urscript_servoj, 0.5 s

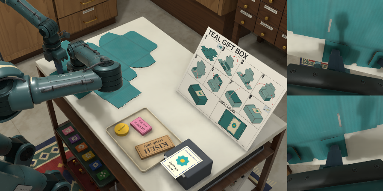R joints 89 31 -108 107 85 -68 78, 406 -78 19, 0 8 -100, -1 -100 -8, 0. L joints 96 28 -116 107 89 -61 78, 408 74 19, 0 -9 -100, 1 -100 9, 0. Torso joints 353. Base. Camera -211 -1088 1108, 49 52 -70, 72 -70 -1
servoj([1.5583, 0.5326, -1.8898, 1.8694, 1.4827, -1.1819, 1.3537]) # right
rq_move(255) # right
servoj([1.6693, 0.4847, -2.0241, 1.8621, 1.5563, -1.0674, 1.3624]) # left
rq_move(255) # left
set_torso([0.353])
set_base([0.000, 0.000, 0.0000])

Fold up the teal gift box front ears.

servoj([1.6747, 0.5600, -1.8050, 1.8545, 1.6338, -1.3097, 1.2799]) # right
servoj([1.7973, 0.5175, -1.9527, 1.8487, 1.7141, -1.1975, 1.2736]) # left
rq_move(254) # left
set_base([0.000, 0.000, -0.0003])
